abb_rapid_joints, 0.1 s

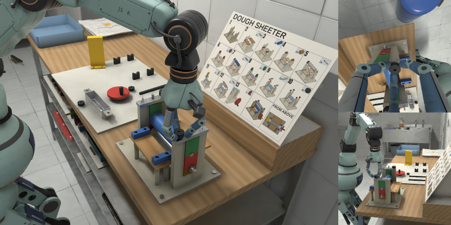R joints 54 40 61 6 76 166, 362 -497 203, -1 1 -100, -75 66 1, 25, tips 0 -19 146, 17 10 146, -21 9 146. Torso joints 280. Base. Camera 13 -978 660, 46 69 -56, 84 -54 2
MoveAbsJ [54.2,39.7,60.8,6.3,75.7,166.1], vmax, fine, tool0;
g_MoveTo 25.3;
Set_thumb [0.0,-18.8,145.6];
Set_index [17.3,10.4,146.0];
Set_middle [-21.0,9.2,146.5];
Set_torso [280.0];
Set_base [0.0,0.0,0.0];

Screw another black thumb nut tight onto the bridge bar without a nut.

MoveAbsJ [54.1,39.8,60.4,6.2,75.9,164.2], vmax, fine, tool0;
g_MoveTo 26.1;
Set_thumb [0.0,-19.3,145.5];
Set_index [18.1,10.7,146.0];
Set_middle [-21.6,9.5,146.5];
